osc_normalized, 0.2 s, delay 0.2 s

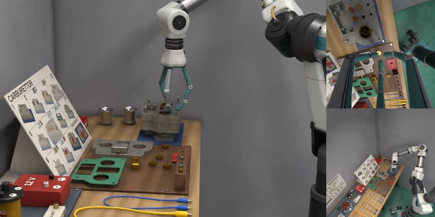R 214 -534 136, 0 -1 -100, -18 98 -1, 20, tips 0 -16 199, 14 8 199, -14 8 199. Base. Camera 1109 966 644, -48 -83 -28, -87 49 2

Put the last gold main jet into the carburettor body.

[0.129, 0.262, -0.034, -0.001, 0.001, 0.018, 0.78, 0.000, 0.000, 0.000, 0.000, 0.000, 0.000, 0.000, 0.000, 0.000, 0.000, 0.000, 0.000]
